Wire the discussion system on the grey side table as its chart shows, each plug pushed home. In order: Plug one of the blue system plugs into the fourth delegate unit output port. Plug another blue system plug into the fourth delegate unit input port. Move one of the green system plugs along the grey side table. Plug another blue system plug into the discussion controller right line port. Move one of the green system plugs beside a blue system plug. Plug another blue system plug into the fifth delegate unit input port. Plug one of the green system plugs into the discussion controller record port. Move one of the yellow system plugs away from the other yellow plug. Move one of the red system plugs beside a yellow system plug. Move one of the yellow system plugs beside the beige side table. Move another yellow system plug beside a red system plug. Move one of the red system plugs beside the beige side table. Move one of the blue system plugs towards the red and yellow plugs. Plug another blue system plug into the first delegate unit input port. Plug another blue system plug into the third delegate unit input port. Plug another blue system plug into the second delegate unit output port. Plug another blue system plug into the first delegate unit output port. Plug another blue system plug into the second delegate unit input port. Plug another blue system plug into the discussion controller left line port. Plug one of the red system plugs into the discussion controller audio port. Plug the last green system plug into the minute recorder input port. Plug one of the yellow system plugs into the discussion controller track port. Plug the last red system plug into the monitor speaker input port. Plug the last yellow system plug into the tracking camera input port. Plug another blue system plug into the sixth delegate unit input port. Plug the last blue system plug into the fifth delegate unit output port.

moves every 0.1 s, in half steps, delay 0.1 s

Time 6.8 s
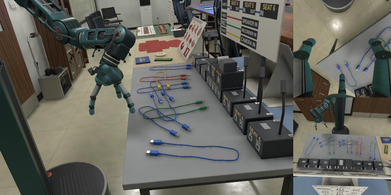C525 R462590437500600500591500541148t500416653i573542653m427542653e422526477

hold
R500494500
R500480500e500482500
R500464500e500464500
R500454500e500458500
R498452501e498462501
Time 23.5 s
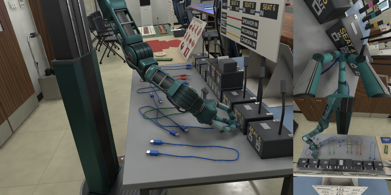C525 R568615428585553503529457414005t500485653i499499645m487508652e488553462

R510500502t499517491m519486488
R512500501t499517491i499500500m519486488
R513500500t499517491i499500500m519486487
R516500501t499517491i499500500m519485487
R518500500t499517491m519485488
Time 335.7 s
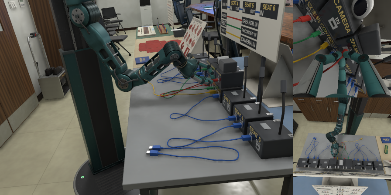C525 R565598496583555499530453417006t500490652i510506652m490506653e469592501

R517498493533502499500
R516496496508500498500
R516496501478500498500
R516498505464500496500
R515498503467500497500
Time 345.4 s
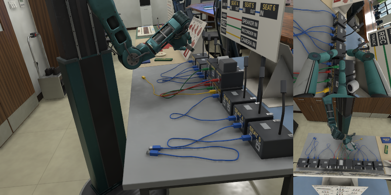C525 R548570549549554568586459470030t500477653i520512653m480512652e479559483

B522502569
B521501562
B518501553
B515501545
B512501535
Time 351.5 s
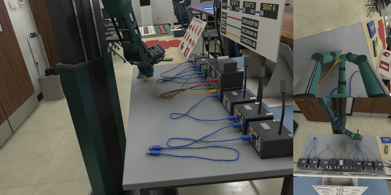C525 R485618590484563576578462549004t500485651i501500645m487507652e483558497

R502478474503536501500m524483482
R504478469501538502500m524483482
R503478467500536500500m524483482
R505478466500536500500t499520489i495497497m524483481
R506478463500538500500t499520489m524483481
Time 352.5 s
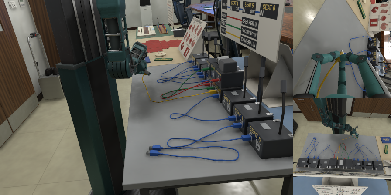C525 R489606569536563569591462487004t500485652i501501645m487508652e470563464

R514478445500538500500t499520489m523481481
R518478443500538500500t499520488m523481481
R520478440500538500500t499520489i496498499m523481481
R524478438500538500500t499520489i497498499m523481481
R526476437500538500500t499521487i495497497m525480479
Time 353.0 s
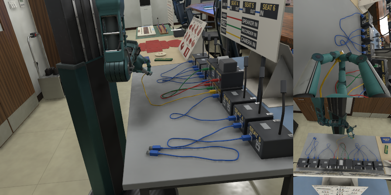C525 R495599553558563552581462456004t500485652i501501645m487507652e468562451

R529474435499538498500t499524485i492495494m528479475
R536474434499538498500t499526483i489493492m530477472
R543474435500538500500t499528482i487492491m532476470
R551478433500538500500t499528481m532476469
R565486434499536498500t499528481m532476469
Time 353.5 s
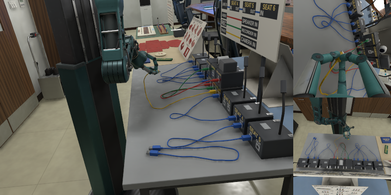C525 R505592534572564528561462430004t500485651i501501645m487507652e468559441

R578492437499532498500t499528482i488493491m532476470
R589498447499528498500t499525484i491495494m529477473
R597504456499526498500t499528481i488493491m532476469
R601506470500520500500t499528481m532476469
R604508479500514500500t499528482i489493492m532476469
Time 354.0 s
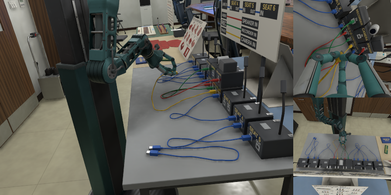C525 R529592518577564507539462416004t500485651i501501645m487507652e456559444

R602510488500508496500t499528482m532476469
R595514496501504493500t499528482m532476469
R583516499500502491500t499528481m532476468
R571516501500502491500t499528481i489494492m532475468
R557514502500502491500t499528482m532475469
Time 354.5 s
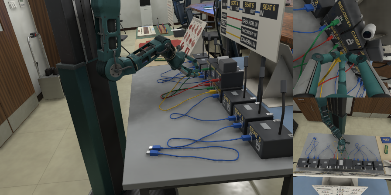C525 R555595516580560503532460414004t500485651i501501645m487507652e460563461

R544510502501500493500t499528481m532475468
R523506501t499528481m533475468
R507502501499500498500t499524485i496497498m527477475
R500500500t499521487i499500500m524479478
Rt499521487m524479478
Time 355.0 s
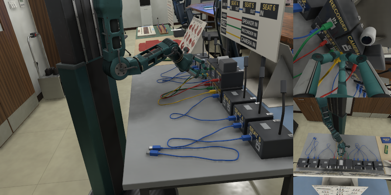C525 R563597517583556502530459414004t500485651i501501646m487507652e465563465

Rt499521487m524478478
R505500502500502496500t499521487m524478478
R513500502500504491500t499521487m524478478
R514502502502504490500t499521487m524478478
R513500502503502492500t499521487m524478478
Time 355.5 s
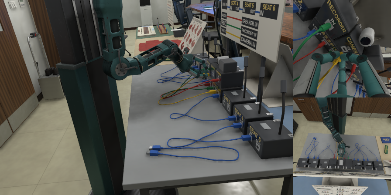C525 R565597517585552501527458414005t500485651i502501646m487507652e465563465

Rt499522487m524478478
R503500501499500498500t499522487m524478478
R500500500t499522487m524478478
Rt499522487m524478478
Rt499522487m524478478
R504500500501500506500t498522487m524478478
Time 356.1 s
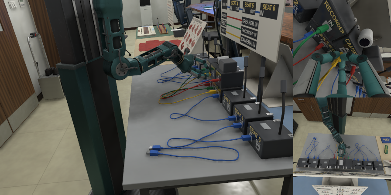C525 R566597517587550500525457413005t500485651i502501646m487507652e465563465

R507498501498500510500t498522487m524478478
R507498501499500507500t498522487i499499500m524478478
R506500499t498522487m524478478
R504500500t498522487m524478478
R504498500t498522487m524478478
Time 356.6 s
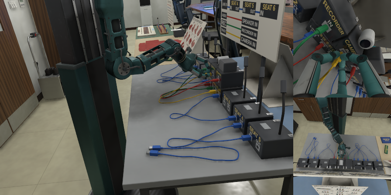C525 R567597517584554500527458413005t500485651i503502647m487507652e467564467

Rt498522487m524478478
Rt498523486i497498498m526477476
Rt498525484i493496496m529476473
Rt498528482i490494493m531475469
Rt498529481i489493492m533474467
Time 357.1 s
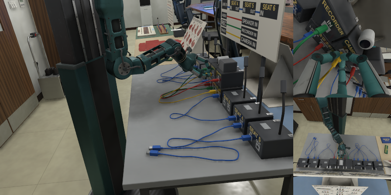C525 R567597517584554500527458413005t500485651i502501647m487507651e468564467

R505500502t498527482m531474469
R509500500t498527483m531475470
R510500502499502498500t498527483m530475470
R512500501498502501500t498527483m530475470
R516500501500500504500t498527483m530475470
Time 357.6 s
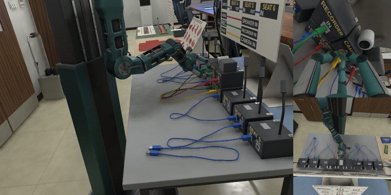C525 R568597517584554500527458413005t500485651i502501647m487507651e468564467

R518500500500500504500t498527482m530475470
R515502499500500496500t498527482i490494492m530475470
R516504501500500487500t498527482m530474470
R518502500500500496500t498527483m530474471
R521498501500500509500t498527483i490494493m530474471
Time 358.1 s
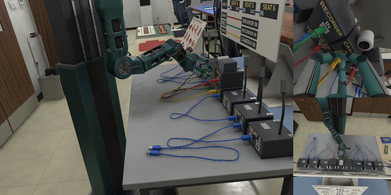C525 R569597517585553500526457413004t500485651i502501646m487507651e469564468

R521500501500500500500t498527483m530474471
R518504500501500488500t498527483m530474471
R514502502500500496500t498527483m530474470
R518498500499500507500t498527483m530474470
R518500500500500500500t498527483m530474470
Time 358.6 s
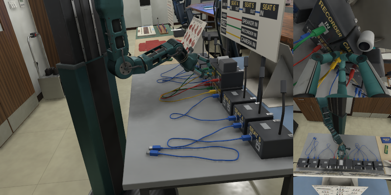C525 R570597517584554500527458414004t500485651i502501646m487507651e470564468

R516502501501502488500t498527483m530474470
R516502501500502491500t500526484i481489482m533481473
R516500501501500502500
R511498499500500504500
R504500500
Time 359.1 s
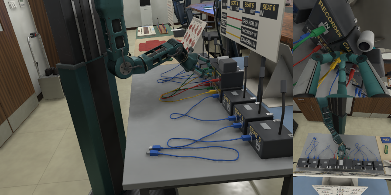C525 R570597517584554500527458413004t500485651i501501645m487507651e470564468

R503500501
hold
Ri482490484
hold
Rt500520489i486492489m526485481
Rt500507497i495497497m510494495
Rt500499500i501500500m499500500
Rt500499500i501501500
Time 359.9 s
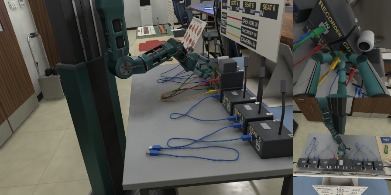C525 R569597517584554500527458413005t500484651i501501645m486508652e470564468

Rt500499499i502501500m499500499
Rt500499499i503501500
hold
hold
hold
hold
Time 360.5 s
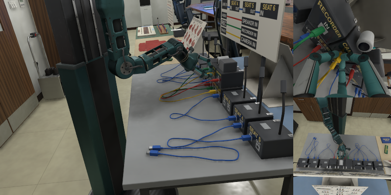C525 R570597517584554500527458413010t500482651i504502645m484509651e470564468

R488486499t500496501i508505504m496502501
R475468500t500495502i512507506m495503501
R465456493496496500500i512507506
R463450485491490500500i509505504
R470460473486482498500
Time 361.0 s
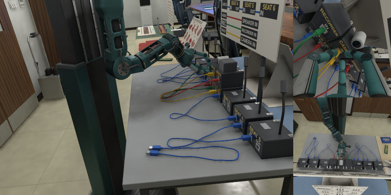C525 R564589516584554501529456415026t500477652i515509651m480512652e467563466

R479476464478476498500i503502501
R486486460477474499500
R492492459477472499500
R495496460477472499500i501501500
R495498460477472499500
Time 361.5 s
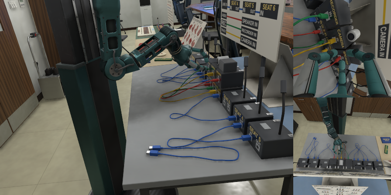C525 R560584506584553511546440435029t500477653i519511652m480512652e462563465

R496498457477472499500
R496500457476474497500
R497502459476472497500
R497506459475472500500
R498508461477472499500
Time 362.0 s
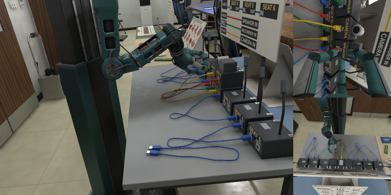C525 R558584495581555521559428464030t500477653i520512652m480512652e461563467

R498510461477472499500
R498514461477472499500
R498518461477472499500
R497522463478472500500
R497524463478472500500
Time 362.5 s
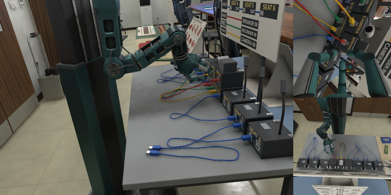C525 R557588484574560531563423498030t500477653i520512652m480512652e463563469

R497526463478470500500
R497524463478470500500
R497524463478470500500
R497524463479472502500
R498520465479472502500
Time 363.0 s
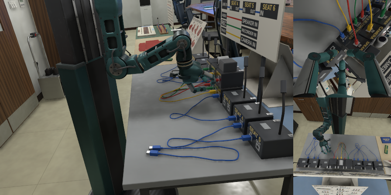C525 R556595474564567538559426531030t500477653i520512652m480512652e467564469

R498518465478470505500
R497516463479470507500
R497514463479470507500
R498514465479470507500
R497512463480472508500
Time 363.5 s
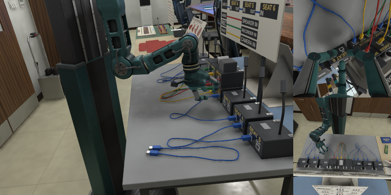C525 R554600465549577540549438561030t500477653i520512652m479512652e473564468

R495510464480472510500
R498510465480470508500
R498510465480470508500
R498510465480472508500
R497512463479472511500
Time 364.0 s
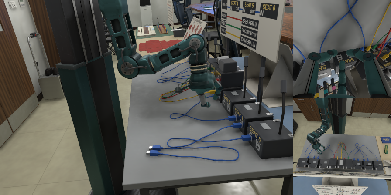C525 R553603454531588536533455583030t500477653i520512652m479512652e479563466

R497512463479470511500
R498512465480470510500
R498514465480472508500
R497516468481474507500
R495518473484476508500
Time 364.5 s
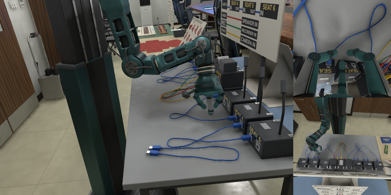C525 R552607444514596525511474596030t500477653i520512652m479512652e484562465

R497516477488480506500
R498514483491486505500
R499508489495492503500
hold
hold
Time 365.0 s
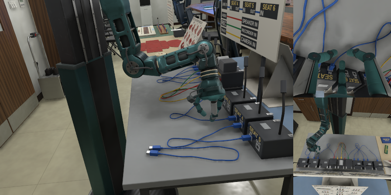C525 R551611439506598518498482598030t500477653i520512652m479512652e485562465

hold
R499496503
R500484500e498484501
R500468500e500466500
R500456500e500458500
R500448500e502458499
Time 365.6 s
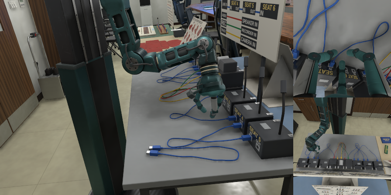C525 R551606439506598518498482598030t500477653i520512652m479512652e485559465

R500452500e500458500
R500456500e500458500
R500460500e500460500
R500460500e500460500
R500464500e498460501
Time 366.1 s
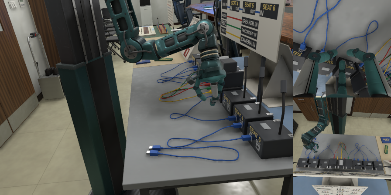C525 R551593439506598518498482598030t500477653i520512652m479512652e485547465

R500476500e498462501
hold
hold
hold
hold
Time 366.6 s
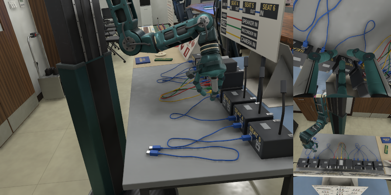C525 R551589439506598518498482598030t500477653i520512652m479512652e485540465

hold
R488506490499496507500
R475514482500492513500
R466520475501488520500
R458524468501486524500
R452528464501484529500
